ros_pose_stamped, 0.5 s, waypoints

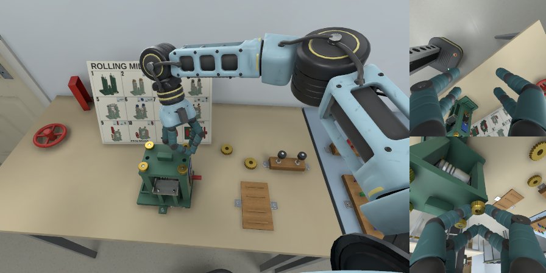R 433 -60 1052, -42 -11 -90, 25 -97 0, 16, tips 19 -15 129, 19 16 131, -19 5 127, -19 -4 127. L 335 400 1128, -1 -1 -100, 87 50 -1, 56, tips 19 36 131, 19 -36 131, -19 -36 131, -19 36 131. Base. Camera 127 -17 1487, 60 -17 -78, -28 -96 0
right_pose: {position: {x: 0.4333, y: -0.0604, z: 1.0525}, orientation: {x: 0.968, y: 0.120, z: -0.218, w: 0.028}}
right_gripper: {position: 0.0156}
right_thumb: {thumb_x: 0.0193, thumb_y: -0.0154, thumb_z: 0.1295}
right_index: {index_x: 0.0186, index_y: 0.0164, index_z: 0.1306}
right_middle: {middle_x: -0.0186, middle_y: 0.0049, middle_z: 0.1270}
right_ring: {ring_x: -0.0186, ring_y: -0.0042, ring_z: 0.1270}
left_pose: {position: {x: 0.3349, y: 0.3996, z: 1.1278}, orientation: {x: -0.502, y: -0.865, z: 0.005, w: 0.001}}
left_gripper: {position: 0.0560}
left_thumb: {thumb_x: 0.0188, thumb_y: 0.0360, thumb_z: 0.1307}
left_index: {index_x: 0.0186, index_y: -0.0362, index_z: 0.1308}
left_middle: {middle_x: -0.0186, middle_y: -0.0364, middle_z: 0.1312}
left_ring: {ring_x: -0.0186, ring_y: 0.0357, ring_z: 0.1309}
base: {forward: 0.0000, left: 0.0000, turn_left: 0.000}

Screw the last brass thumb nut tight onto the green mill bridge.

right_pose: {position: {x: 0.4388, y: -0.0465, z: 1.0528}, orientation: {x: 0.852, y: -0.474, z: -0.195, w: -0.110}}
right_gripper: {position: 0.0011}
right_thumb: {thumb_x: 0.0189, thumb_y: 0.0175, thumb_z: 0.1090}
right_index: {index_x: 0.0186, index_y: -0.0312, index_z: 0.0910}
right_middle: {middle_x: -0.0186, middle_y: -0.0314, middle_z: 0.0946}
right_ring: {ring_x: -0.0186, ring_y: 0.0321, ring_z: 0.0936}
left_pose: {position: {x: 0.3344, y: 0.3991, z: 1.1282}, orientation: {x: -0.502, y: -0.865, z: 0.004, w: 0.001}}
left_gripper: {position: 0.0564}
left_thumb: {thumb_x: 0.0188, thumb_y: 0.0362, thumb_z: 0.1307}
left_index: {index_x: 0.0186, index_y: -0.0365, index_z: 0.1309}
left_middle: {middle_x: -0.0186, middle_y: -0.0365, middle_z: 0.1309}
left_ring: {ring_x: -0.0186, ring_y: 0.0366, ring_z: 0.1308}
